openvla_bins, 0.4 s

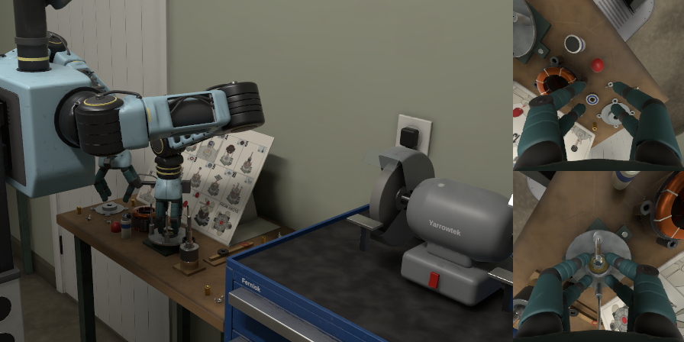R -220 138 1600, -4 94 33, 3 -33 95, 17, tips 19 -17 131, 19 16 131, -19 17 131, -19 -17 131. L -372 63 1689, -3 95 32, -100 -4 2, 38, tips 19 27 131, 19 -27 131, -19 -27 131, -19 27 131. Base. Camera 705, 3 -95 -32

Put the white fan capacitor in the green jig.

129 93 116 128 128 128 44 128 128 128 128 128 128 128 128 128 128 128 128 128 128 128 128 128 128 86 128 128 128 128 128 128 128 128 128 128 128 128 128 128 128
